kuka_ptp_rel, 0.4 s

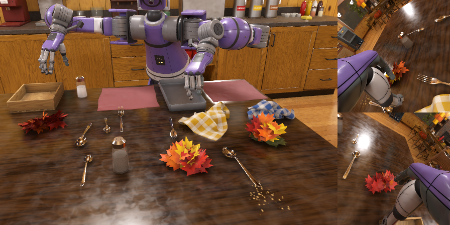R joints 131 79 -79 123 74 -77 46, 497 -297 950, 0 0 -100, 100 0 0, 96, tips 15 -12 123, 21 106 124, 4 106 125, -13 107 122. L joints 124 70 -80 111 72 -65 22, 564 287 919, 8 11 -99, -94 34 -4, 24, tips 15 -20 124, 16 -74 125, 6 -44 75, -10 -40 66. Torso joints 292. Base. Camera 1397 418 1258, -87 -24 -44, -26 97 0

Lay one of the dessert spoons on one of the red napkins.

L: PTP_REL {A1 -2.50, A2 -0.41, A3 0.98, A4 -13.25, A5 9.58, A6 6.31, A7 -28.91}
L: GRIP(16.9)
L: SET_thumb({thumb_x 0.0, thumb_y -3.2, thumb_z 0.0})
L: SET_index({index_x -0.1, index_y 0.1, index_z 0.0})
L: SET_middle({middle_x 0.0, middle_y 1.1, middle_z 0.0})
L: SET_ring({ring_x 0.0, ring_y 0.0, ring_z 1.1})
